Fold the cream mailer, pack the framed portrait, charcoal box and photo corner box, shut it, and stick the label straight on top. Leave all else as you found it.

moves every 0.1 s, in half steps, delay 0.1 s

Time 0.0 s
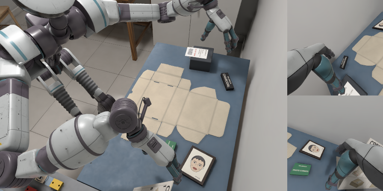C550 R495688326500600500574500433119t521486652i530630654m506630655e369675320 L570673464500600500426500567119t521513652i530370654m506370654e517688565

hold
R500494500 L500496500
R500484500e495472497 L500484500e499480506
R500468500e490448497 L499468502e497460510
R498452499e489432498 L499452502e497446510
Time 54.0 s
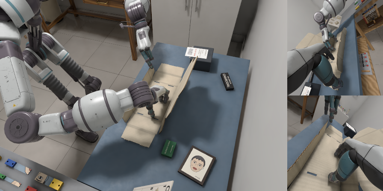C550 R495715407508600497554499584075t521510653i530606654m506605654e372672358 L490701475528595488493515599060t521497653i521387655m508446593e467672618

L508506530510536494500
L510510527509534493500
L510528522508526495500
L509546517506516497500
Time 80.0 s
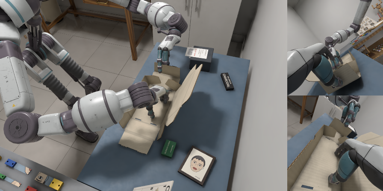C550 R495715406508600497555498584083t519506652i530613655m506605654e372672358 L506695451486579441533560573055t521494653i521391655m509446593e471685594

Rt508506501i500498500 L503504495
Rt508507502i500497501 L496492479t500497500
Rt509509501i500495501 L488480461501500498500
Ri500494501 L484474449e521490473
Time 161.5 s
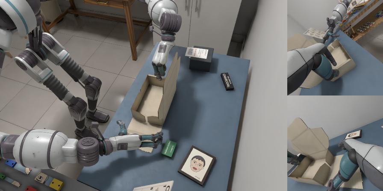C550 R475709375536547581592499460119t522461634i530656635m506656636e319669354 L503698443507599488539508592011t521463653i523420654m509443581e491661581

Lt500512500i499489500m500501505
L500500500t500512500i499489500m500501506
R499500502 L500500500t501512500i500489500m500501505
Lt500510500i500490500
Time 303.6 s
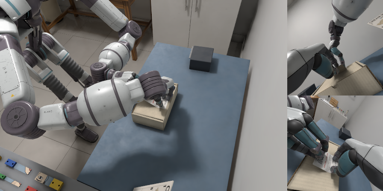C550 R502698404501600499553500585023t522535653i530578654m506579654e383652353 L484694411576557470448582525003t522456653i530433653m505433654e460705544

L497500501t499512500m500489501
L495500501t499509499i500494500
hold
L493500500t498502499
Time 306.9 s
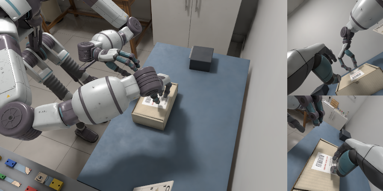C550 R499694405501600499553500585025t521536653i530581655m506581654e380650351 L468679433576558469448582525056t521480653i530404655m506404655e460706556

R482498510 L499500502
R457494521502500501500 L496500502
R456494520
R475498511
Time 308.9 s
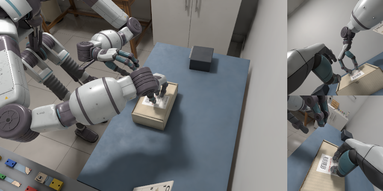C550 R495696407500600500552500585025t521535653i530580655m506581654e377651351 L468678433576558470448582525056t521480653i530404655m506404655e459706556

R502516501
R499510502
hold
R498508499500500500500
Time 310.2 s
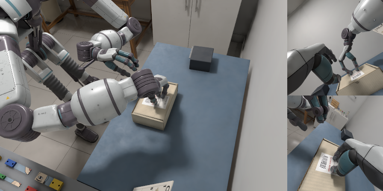C550 R496698407501600500553500585024t521536654i530581654m506580654e378653351 L467678433576557469448582525056t521480653i530404655m506404655e459706556

R492490502
R477484507 L500500500
R461486514
R454496519
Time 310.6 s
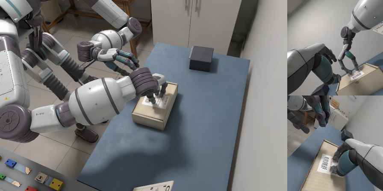C550 R493696408501600500553500585025t522535654i530581654m506581655e376652351 L468679433576558469448582525056t521480653i530404655m506404655e460706556

R458504517t500500499
R472510511
R486514504
R496518502502500501500
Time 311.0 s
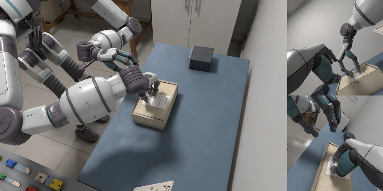C550 R486697411501600500553500585025t522536653i530581654m506581655e370652349 L467678433576558469448582525056t521480653i530404655m506404655e459706556

R499518502
R499512502
Rm500501500
hold
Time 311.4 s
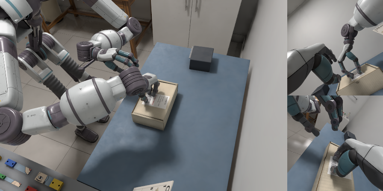C550 R485699411501600500553499585025t521535653i530581654m506580654e369653349 L467678433576558469448582525056t521480653i530404655m506404655e459706556

Rt500500501
Rm500501501
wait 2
R498472496e500482493
R493434489502502501500t500497500i500501500m500502500e494466487
R480414467500510500500t500494500i500505500m500505500e471456478
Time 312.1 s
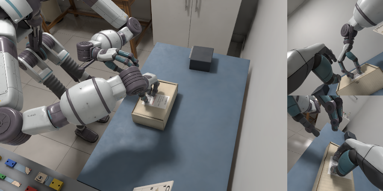C550 R485698411500600500553500585025t521536654i530581654m506581655e369652348 L467679433576558470448582525056t521480653i530404655m506404655e459706556

R463428445500518500500t500492500i500508500m500508500e443458475
R451446429500524500500t500490500i500510500m500510500
R448452423500524500500t500489500i500510500m500510500
R447458420502524501500t500489500i500511500m500510500
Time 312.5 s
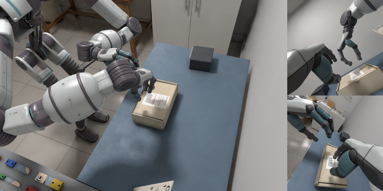C550 R479682402501600500562500579042t521527654i530589654m506589655e360643344 L467678433576557469448582525056t521480653i530404655m506404655e460706556

R449458421502524501500t500489500i500511500m500511500
R449456421500526500500t500490500i500510500m500510500
R452460428500524500500i500506500m500506500e426458491
R467474453500516500500e447468494
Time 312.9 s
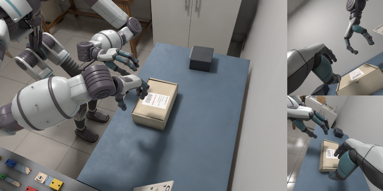C550 R468674386501600500574499567069t521514654i530603655m506603655e342636340 L467678433576558469448582525056t521480653i530404655m506404655e459706556

hold
R500502500499500502500
hold
hold
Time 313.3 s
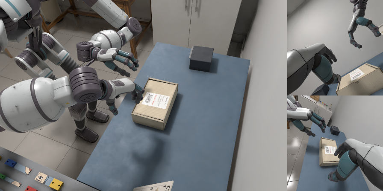C550 R464670379501600500579499561074t521510654i530605655m506605655e336632340 L467678433576558469448582525056t521480653i530404655m506404655e459706556

hold
hold
hold
hold
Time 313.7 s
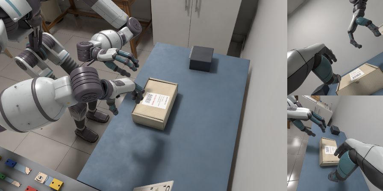C550 R464670379501600500579499562075t521510654i530605655m506605655e336632340 L467678433576558470448582525056t521480653i530404655m506404655e459706556

hold
hold
hold
hold
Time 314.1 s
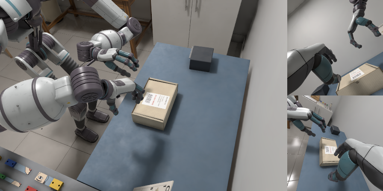C550 R464670380501600500579500562075t521510654i530605655m506605655e336632340 L467678433576558470448582525056t521480653i530404655m506404655e459706556

hold
hold
hold
hold
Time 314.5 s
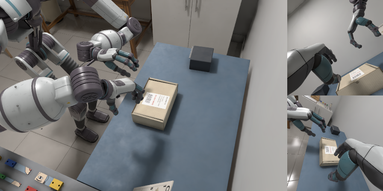C550 R464670380501600500579499562075t521510654i530605655m506605655e336632340 L467678433576558470448582525056t521480653i530404655m506404655e459706556

done
